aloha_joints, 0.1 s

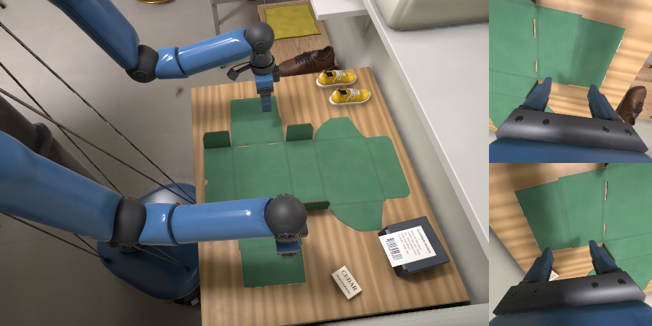R joints 3 14 90 4 -101 -5, 537 -226 102, 8 7 -99, -5 100 7, 69. L joints 2 11 94 3 -102 1, 520 218 103, 8 -6 -100, -3 100 -6, 70. Torso joints 817. Base. Camera 460 -423 868, -2 48 -88, 100 -4 -4
[0.035, 0.200, 1.648, 0.061, -1.773, 0.010, 0.74, 0.059, 0.249, 1.577, 0.077, -1.755, -0.086, 0.74, 0.817, 0.000, 0.000, 0.000]

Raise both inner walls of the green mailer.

[0.120, 0.157, 1.648, 0.059, -1.764, -0.075, 0.78, 0.142, 0.222, 1.559, 0.071, -1.749, -0.170, 0.77, 0.817, 0.000, 0.000, 0.000]
